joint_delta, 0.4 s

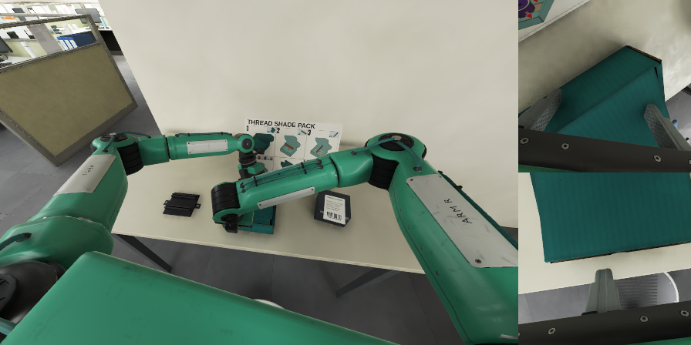R joints 88 -6 -105 107 71 -80 110, 385 157 103, 21 3 -98, 12 -99 0, 0. L joints 77 38 -94 88 108 -76 15, 564 139 72, -32 -33 -89, -44 -78 45, 110. Torso joints 658. Base. Head 14 46. Camera 133 22 649, 67 17 -72, 24 -97 0

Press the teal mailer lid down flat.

R515529513538510489504501 L496497497497491506503500 B500500500
